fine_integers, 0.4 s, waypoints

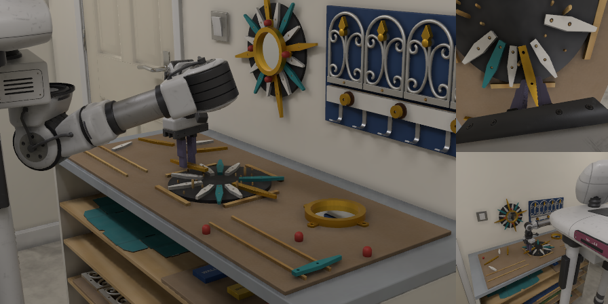R 607 163 45, 0 0 -100, -94 -35 0, 18. Base. Camera 9 -1400 569, 40 87 -29, 91 -42 -3
60702,16346,4529,-25757,17952,-45,1785,0,0,0

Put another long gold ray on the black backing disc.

60692,16351,3027,-25739,17947,52,0,7,-9,-5
